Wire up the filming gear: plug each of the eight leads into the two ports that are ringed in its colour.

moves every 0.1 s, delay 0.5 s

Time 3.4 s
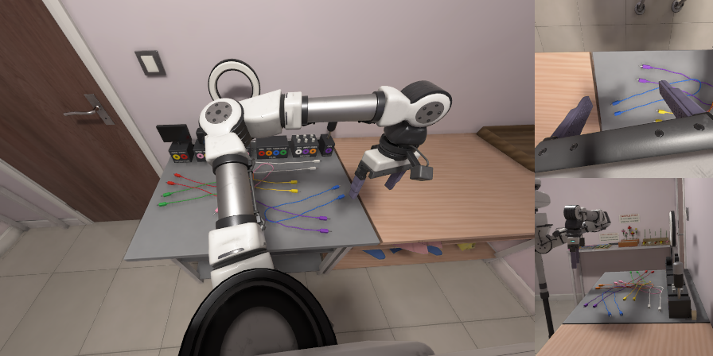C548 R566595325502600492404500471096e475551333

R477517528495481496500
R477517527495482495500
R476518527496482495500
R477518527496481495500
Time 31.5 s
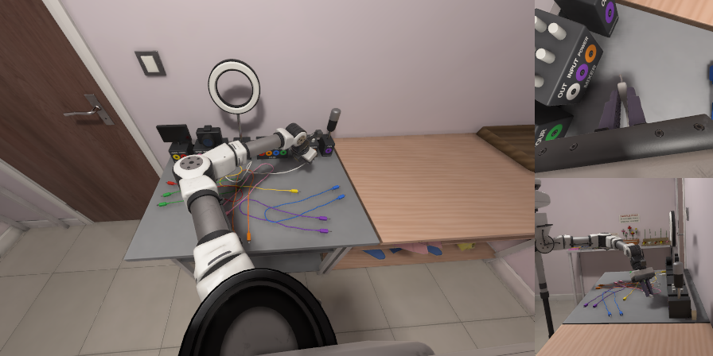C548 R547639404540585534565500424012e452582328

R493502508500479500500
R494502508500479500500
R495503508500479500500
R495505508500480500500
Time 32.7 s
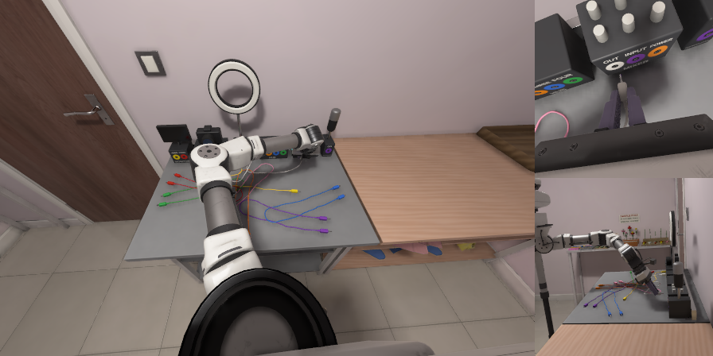C548 R540639412502585553600500497012e462577333

hold
R500500500
hold
hold
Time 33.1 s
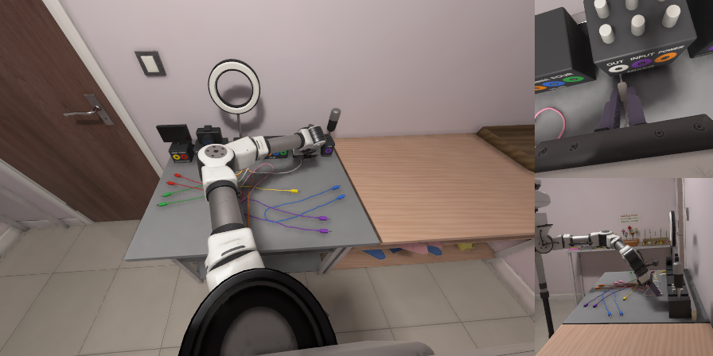C548 R539641414497585553600500505012e465578334

R500500502
R499500503
R499500505
R499500506
R500500509
R500500511
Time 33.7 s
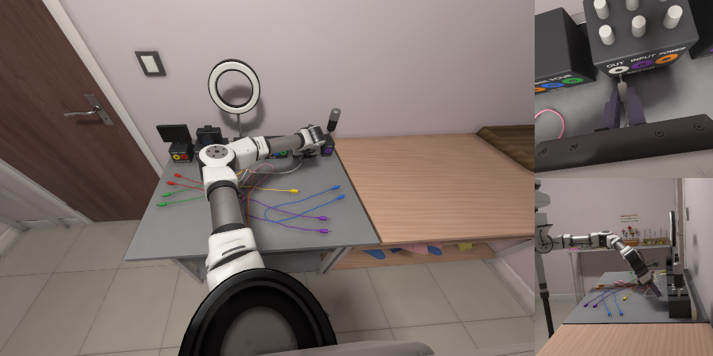C548 R539642415497585553600500505012e466578334

R499500513
R499501514
hold
R499501509
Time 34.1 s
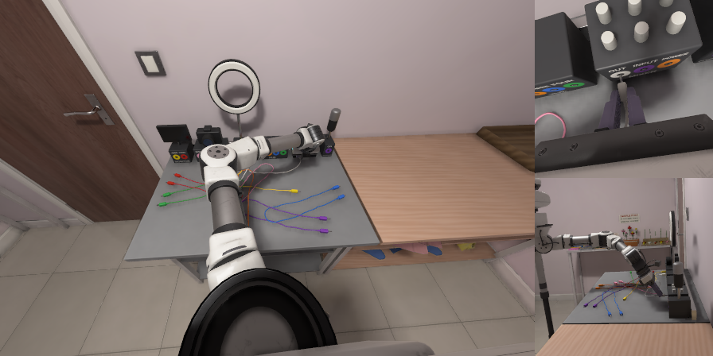C548 R539642417497585553600500505012e467579334

hold
hold
R499500503
R500500499
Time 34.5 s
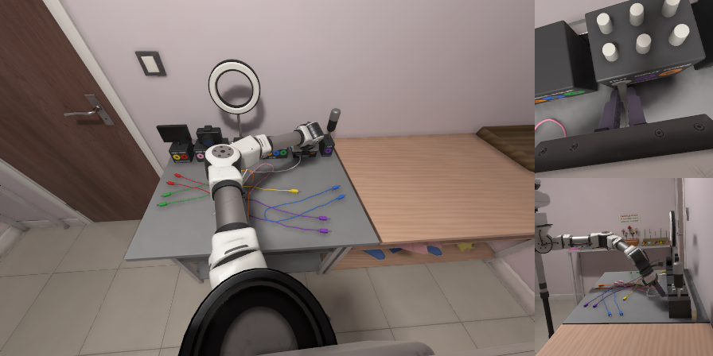C547 R539642420497586552600500505012e469579336

R500500498
hold
R500499499
hold
R500499499500500500511
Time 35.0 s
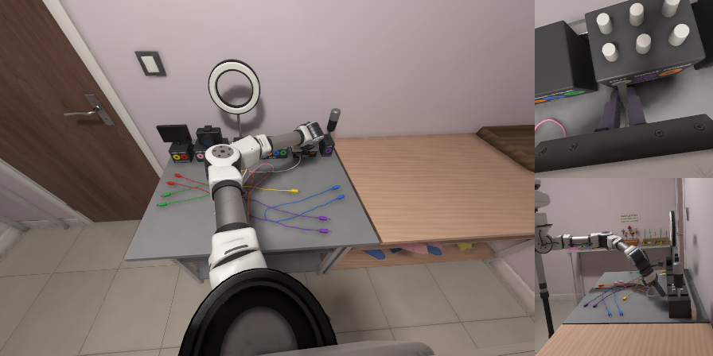C548 R539642420497585552600500505012e469579335

hold
hold
hold
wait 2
R499499499
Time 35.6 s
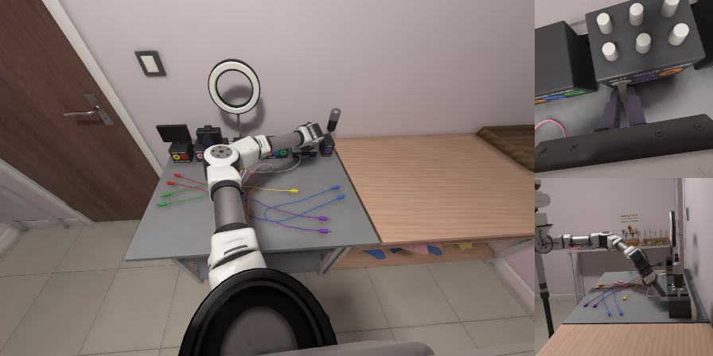C548 R539642420498585553600500505012e468579335

R496494494
R491487487500499500503
R477483482500495500500
R463483479500491500500
R452486480499489500500
R447489482499488500500e463486480
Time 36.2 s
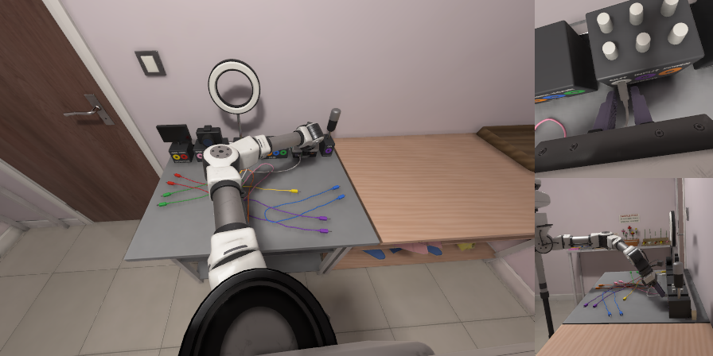C548 R539642419498585553600500505023e468579335

R444492484500487500500
R444494486500487500500
R444497487500487500500
R443498488499487500500
